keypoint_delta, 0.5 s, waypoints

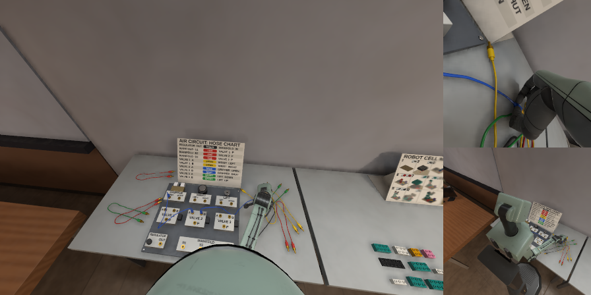R 276 888 468, 41 91 2, 7 -6 100, 1, tips 22 40 128, 25 67 131, 8 52 78, -13 50 71. Base. Head 3 44. Camera 890, 0 69 72, 100 0 0

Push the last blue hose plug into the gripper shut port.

R501488500500500503499501494t503519491i504481489m500501498r500501497
